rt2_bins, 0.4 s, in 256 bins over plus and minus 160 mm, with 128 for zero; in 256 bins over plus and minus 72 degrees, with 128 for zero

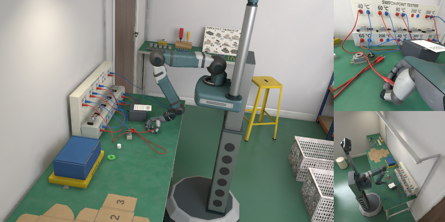R 401 126 797, 26 56 -79, 91 -42 0, 6, tips 18 28 106, 19 54 108, 7 44 74. Base. Camera 31 1718 1824, 15 -87 -47, -97 -21 8

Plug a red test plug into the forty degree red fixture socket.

0 127 127 128 111 135 141 254 128 131 127 129 125 127 128 128 125 128 128 128
